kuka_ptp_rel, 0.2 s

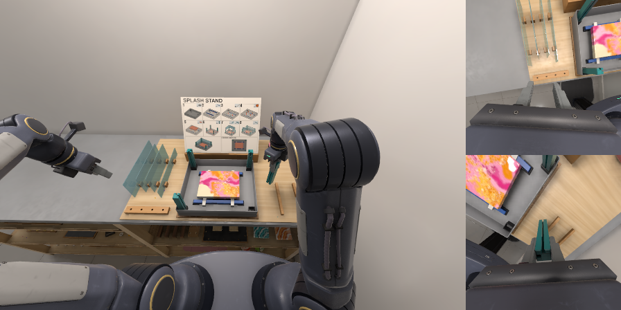R joints -49 40 -57 92 10 67 -47, 467 -179 206, -6 -6 -100, 67 -74 0, 24. L joints -3 -3 -34 95 -9 67 -46, 368 448 302, 25 -7 -97, -26 -97 0, 40. Torso joints 577. Base. Head 0 47. Camera 52 1 731, 68 0 -73, 0 -100 0

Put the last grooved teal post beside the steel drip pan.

R: PTP_REL {A1 -6.06, A2 -0.28, A3 -3.73, A4 3.75, A5 1.99, A6 0.01, A7 8.61}
R: GRIP(0.0)
